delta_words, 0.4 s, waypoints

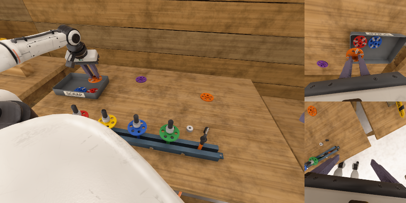R 373 221 148, 0 100 0, 66 0 -75, 128. L -313 405 660, -1 92 40, -100 1 -4, 23. Base. Head 49 42. Camera 514, 0 67 74, 100 0 0

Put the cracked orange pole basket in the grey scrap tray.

R right 0 tipaway 0 L left 96 down 23 away 75 ccw 9 tipleft 1 close 23 B500500500
